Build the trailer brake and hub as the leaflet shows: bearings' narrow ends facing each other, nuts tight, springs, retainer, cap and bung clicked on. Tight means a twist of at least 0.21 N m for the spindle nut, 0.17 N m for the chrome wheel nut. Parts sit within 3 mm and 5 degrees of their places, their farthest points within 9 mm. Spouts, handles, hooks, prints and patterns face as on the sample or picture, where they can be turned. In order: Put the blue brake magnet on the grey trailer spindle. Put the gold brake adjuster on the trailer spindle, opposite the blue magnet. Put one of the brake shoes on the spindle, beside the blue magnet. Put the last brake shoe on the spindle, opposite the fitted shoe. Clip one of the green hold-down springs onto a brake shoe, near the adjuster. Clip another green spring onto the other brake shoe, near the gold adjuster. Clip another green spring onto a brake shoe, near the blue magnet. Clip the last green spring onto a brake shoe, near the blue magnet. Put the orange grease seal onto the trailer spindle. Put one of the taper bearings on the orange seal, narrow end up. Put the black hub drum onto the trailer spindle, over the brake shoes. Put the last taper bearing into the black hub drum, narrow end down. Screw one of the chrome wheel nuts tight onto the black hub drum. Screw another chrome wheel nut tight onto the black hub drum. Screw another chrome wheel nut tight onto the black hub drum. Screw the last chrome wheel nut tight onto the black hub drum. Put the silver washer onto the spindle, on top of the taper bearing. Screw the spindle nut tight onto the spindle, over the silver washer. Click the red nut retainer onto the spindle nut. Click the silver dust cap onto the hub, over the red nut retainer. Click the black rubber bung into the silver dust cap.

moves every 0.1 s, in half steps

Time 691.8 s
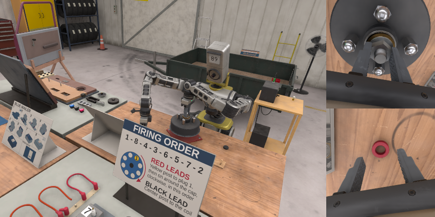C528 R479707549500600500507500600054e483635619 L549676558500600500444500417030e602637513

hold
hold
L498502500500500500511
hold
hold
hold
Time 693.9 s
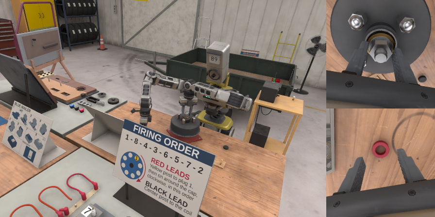C528 R479707549500600500507500600054e483635619 L549675559500600500595500532041e607622516

L500500500500388500500
L500500500500388500500
L500500500500388500500
L500500500500388500500
L500500500500388500500e510464522
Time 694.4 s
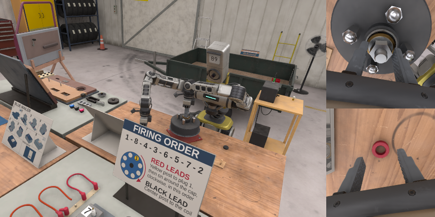C528 R479707549500600500507500600054e483635619 L549675558500600500517500599041e609613520

L500500500500388500500
L500498500500388500500
L500500500500388500500
L500500500500388500500
L500500500500392500500e508464536
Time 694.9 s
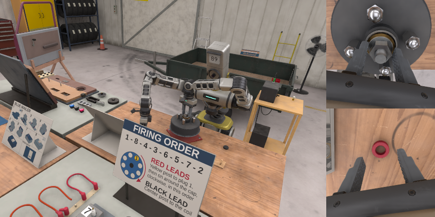C528 R479707549500600500507500600054e483635619 L549676558500600500422500562041e612604527

L500500500500408500500
L500500500500428500500
L500500500500456500500
L500500500500478500460
hold
